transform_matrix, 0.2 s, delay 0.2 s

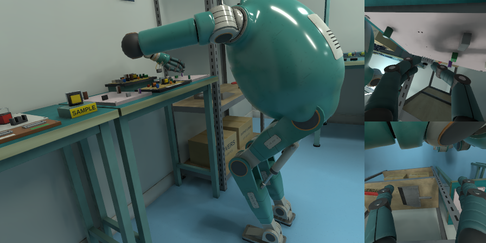R 220 -283 1036, 1 -1 -100, 0 100 -1, 126, tips 0 -75 146, 12 74 147, -12 74 147. L 485 16 862, -34 -75 -57, 94 -22 -27, 22, tips 0 20 146, 12 -15 149, -12 -23 147. Base. Camera -321 1001 949, 62 -73 -29, -78 -61 -12
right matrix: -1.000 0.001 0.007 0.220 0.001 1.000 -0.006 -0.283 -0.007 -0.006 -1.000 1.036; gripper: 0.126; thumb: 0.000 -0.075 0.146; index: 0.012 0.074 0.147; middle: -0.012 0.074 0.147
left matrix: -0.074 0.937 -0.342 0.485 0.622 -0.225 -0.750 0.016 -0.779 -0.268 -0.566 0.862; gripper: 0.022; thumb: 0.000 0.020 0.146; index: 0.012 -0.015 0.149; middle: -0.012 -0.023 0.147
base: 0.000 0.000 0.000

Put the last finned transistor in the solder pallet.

left matrix: 0.118 0.955 -0.271 0.482 0.679 -0.277 -0.680 0.013 -0.725 -0.104 -0.681 0.865; gripper: 0.007; thumb: 0.000 0.016 0.145; index: 0.012 -0.009 0.147; middle: -0.012 -0.022 0.147
